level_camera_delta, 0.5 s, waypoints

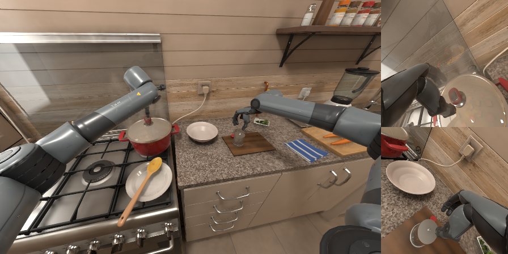R 281 399 606, 0 100 0, -45 0 89, 39, tips 17 19 124, 26 75 125, 6 75 125, -13 40 67. L -228 294 586, -6 99 10, 44 12 -89, 62, tips 17 -7 124, 27 -86 125, 6 -86 125, -16 -86 121. Base. Head -15 34. Camera 520, 0 56 83, 100 0 0

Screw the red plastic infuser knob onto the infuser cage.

R499499516500434500499t500499500i500500499m500500500r500499499 L500500500500500500501t500500500i500500500m500500500r500500500 B500500500 E500500
